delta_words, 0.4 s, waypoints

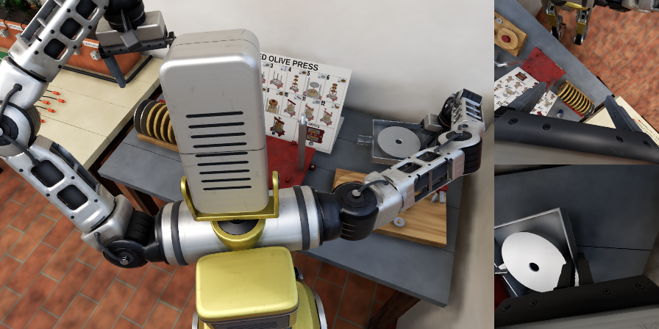R 504 929 710, -22 98 5, 95 22 -21, 8. L -236 429 544, 0 100 0, -100 0 -9, 110. Base. Camera 999, -8 81 59, 100 9 0

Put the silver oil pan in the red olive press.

R left 2 up 5 near 2 tipleft 1 close 8 L left 1 near 1 tipaway 0 B500500500
